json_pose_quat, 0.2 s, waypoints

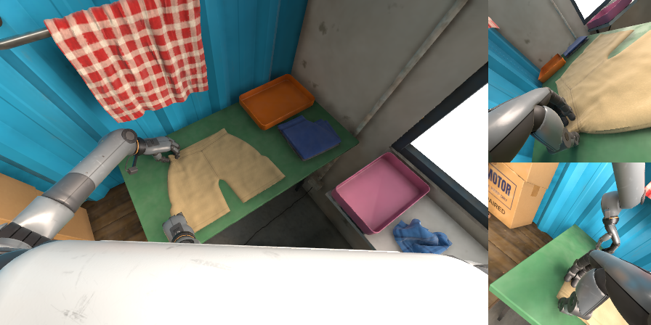R 222 223 18, 5 5 -100, 79 61 7, 30, tips 17 22 124, 25 68 125, 6 68 125, -14 68 121. L 511 309 19, 9 -7 -99, -56 82 -11, 21, tips 16 -28 123, 25 -65 124, 6 -65 124, -14 -64 121. Base. Head 2 62. Camera 113 2 741, 47 2 -88, 4 -100 0
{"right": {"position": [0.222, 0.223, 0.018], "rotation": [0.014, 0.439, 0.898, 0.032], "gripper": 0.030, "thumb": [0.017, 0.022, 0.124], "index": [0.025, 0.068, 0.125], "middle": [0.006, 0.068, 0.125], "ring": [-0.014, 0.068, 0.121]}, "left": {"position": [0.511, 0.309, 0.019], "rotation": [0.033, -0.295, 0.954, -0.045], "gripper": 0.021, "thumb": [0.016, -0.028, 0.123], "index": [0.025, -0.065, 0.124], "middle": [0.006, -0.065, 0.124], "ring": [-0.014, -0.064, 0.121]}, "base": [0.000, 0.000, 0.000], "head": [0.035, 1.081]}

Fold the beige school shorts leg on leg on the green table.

{"right": {"position": [0.224, 0.223, 0.017], "rotation": [0.015, 0.439, 0.898, 0.033], "gripper": 0.021, "thumb": [0.017, 0.027, 0.124], "index": [0.025, 0.063, 0.125], "middle": [0.006, 0.063, 0.125], "ring": [-0.014, 0.062, 0.121]}, "left": {"position": [0.512, 0.308, 0.017], "rotation": [0.033, -0.295, 0.954, -0.047], "gripper": 0.013, "thumb": [0.016, -0.032, 0.123], "index": [0.025, -0.061, 0.124], "middle": [0.006, -0.061, 0.124], "ring": [-0.014, -0.058, 0.121]}, "head": [0.033, 1.079]}
